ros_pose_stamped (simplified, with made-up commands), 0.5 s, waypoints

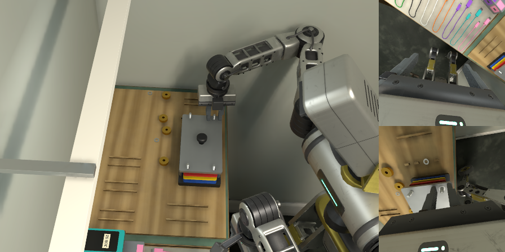R 206 -471 914, 0 0 -100, -97 26 0, 26. L 347 75 1076, 0 0 -100, 0 -100 0, 110. Base. Camera 655 486 2103, -23 -60 -76, -95 31 4
right_pose: {position: {x: 0.2064, y: -0.4706, z: 0.9143}, orientation: {x: 0.609, y: -0.793, z: -0.001, w: 0.002}}
right_gripper: {position: 0.0257}
left_pose: {position: {x: 0.3466, y: 0.0746, z: 1.0758}, orientation: {x: 1.000, y: 0.000, z: 0.000, w: 0.000}}
left_gripper: {position: 0.1100}
base: {forward: 0.0000, left: 0.0000, turn_left: 0.000}

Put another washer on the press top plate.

right_pose: {position: {x: 0.2064, y: -0.4708, z: 0.9345}, orientation: {x: 0.609, y: -0.793, z: 0.000, w: 0.001}}
